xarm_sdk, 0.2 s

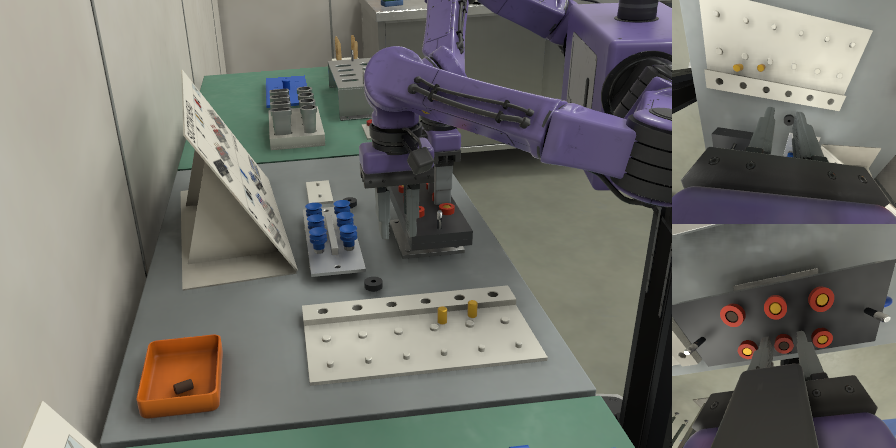R 375 107 89, 0 0 -100, 21 -98 0, 36. L 439 359 147, 0 0 -100, 98 21 0, 28. Base. Camera 404 1249 595, 12 -89 -44, -99 -11 -5
right.set_servo_cartesian([375.0, 107.0, 88.6, 179.7, -0.1, 12.2])
right.set_gripper_position(326)
left.set_servo_cartesian([439.5, 358.6, 146.6, -179.8, 0.0, 102.1])
left.set_gripper_position(250)
base.move(0.0, 0.0, 0.0)

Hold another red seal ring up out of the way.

right.set_servo_cartesian([375.1, 107.3, 89.4, 179.7, -0.1, 12.2])
right.set_gripper_position(190)
left.set_servo_cartesian([439.5, 358.8, 146.5, -179.8, 0.0, 102.1])
